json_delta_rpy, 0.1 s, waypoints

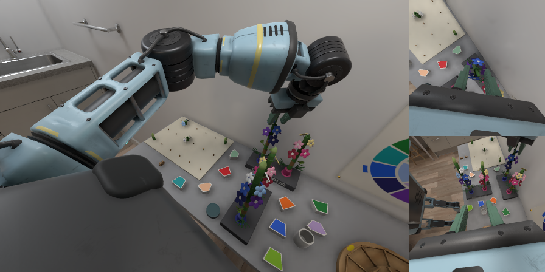R 463 -90 329, -8 67 -73, 99 12 0, 42. L 623 171 229, 23 27 -94, 76 -65 0, 33. Base. Head 44 42. Camera 177 59 521, 53 52 -67, 70 -71 0

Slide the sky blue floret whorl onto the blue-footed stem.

{"right": {"position": {"x": -0.6, "y": 0.6, "z": -0.4}, "rotation": {"roll": 0.1, "pitch": 0.4, "yaw": -0.1}}, "left": {"position": {"x": -11.3, "y": -10.3, "z": 56.1}, "rotation": {"roll": 0.5, "pitch": -0.1, "yaw": 0.7}}, "base": {"forward": -0.1, "left": 0.2, "turn_left": 0.0}, "head": {"pan": -0.3, "tilt": 0.0}}
